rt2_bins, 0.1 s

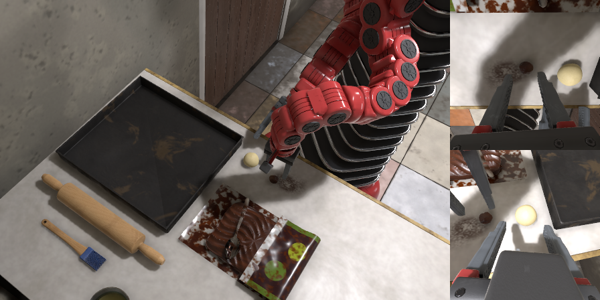R 407 275 62, 60 35 -72, 50 -87 0, 60. L 398 370 59, -6 -7 -100, 77 -64 0, 40. Camera 699 934 1083, -14 -53 -83, -98 18 5

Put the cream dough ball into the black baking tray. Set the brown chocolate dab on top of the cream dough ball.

0 131 129 126 128 128 128 64 128 128 124 128 128 128 129
